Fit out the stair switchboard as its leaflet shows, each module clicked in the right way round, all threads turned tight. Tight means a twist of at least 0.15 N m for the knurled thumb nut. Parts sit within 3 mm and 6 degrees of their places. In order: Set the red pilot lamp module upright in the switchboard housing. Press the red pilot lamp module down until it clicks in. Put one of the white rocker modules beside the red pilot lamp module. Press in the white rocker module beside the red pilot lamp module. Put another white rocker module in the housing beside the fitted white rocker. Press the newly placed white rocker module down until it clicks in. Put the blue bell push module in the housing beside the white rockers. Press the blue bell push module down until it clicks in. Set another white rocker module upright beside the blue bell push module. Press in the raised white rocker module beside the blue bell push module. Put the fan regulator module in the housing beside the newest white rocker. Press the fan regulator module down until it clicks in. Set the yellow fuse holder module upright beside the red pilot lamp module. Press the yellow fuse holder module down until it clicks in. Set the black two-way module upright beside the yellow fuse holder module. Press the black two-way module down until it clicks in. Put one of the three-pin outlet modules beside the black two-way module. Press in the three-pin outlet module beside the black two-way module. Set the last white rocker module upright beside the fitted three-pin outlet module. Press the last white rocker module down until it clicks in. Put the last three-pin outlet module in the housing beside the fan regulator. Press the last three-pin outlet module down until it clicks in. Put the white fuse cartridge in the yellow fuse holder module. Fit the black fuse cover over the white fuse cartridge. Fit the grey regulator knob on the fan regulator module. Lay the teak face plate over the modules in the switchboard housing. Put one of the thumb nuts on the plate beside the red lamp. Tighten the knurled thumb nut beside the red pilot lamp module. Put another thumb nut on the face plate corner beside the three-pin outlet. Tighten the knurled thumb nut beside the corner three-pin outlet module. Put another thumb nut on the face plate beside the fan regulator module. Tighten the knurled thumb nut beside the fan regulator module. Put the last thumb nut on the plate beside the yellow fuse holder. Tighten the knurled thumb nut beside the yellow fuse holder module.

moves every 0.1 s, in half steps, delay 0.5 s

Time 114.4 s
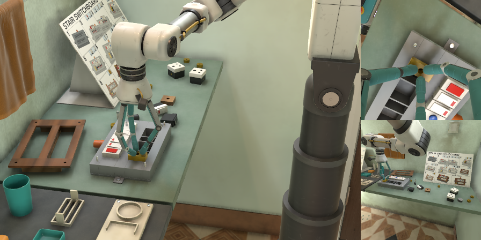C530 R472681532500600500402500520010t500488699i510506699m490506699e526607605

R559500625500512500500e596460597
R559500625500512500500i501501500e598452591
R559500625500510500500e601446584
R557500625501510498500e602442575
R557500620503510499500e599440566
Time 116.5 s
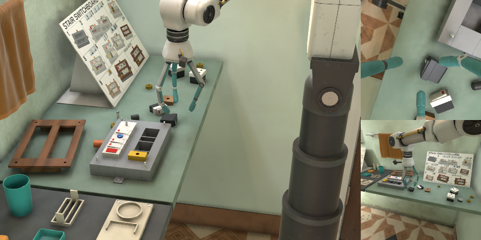C530 R498680588500600500406500534064t500462699i533519699m467519699e568586642

R501502496
Rt500503500i498499500m502498500
Rt500505500i496498500m504497500
R501498498t500505500i496498500
Rt500505500i496497500m505498500
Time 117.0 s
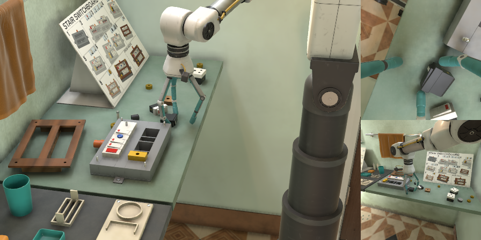C530 R498691589500600500404500529064t500462699i533519699m467519699e568590640

Rt500501500i498499500m502499500
Rt500506499i492495498m509495498
Rt500513497i483491496m517491496
Rt500519495i475486492m525486492
Rt500495502i499502501m500503501
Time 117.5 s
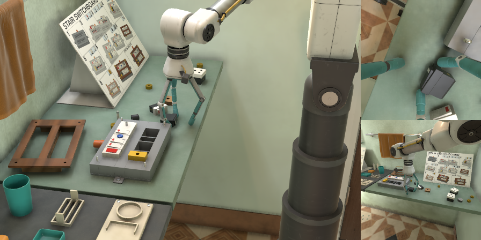C530 R498692589500600500404500529056t500466699i530518700m470517700e568591640

Rt500488503i499506501m499507501
Ri499508501m499509501
Ri498504500m501505500
Rm502503500
Ri498501500
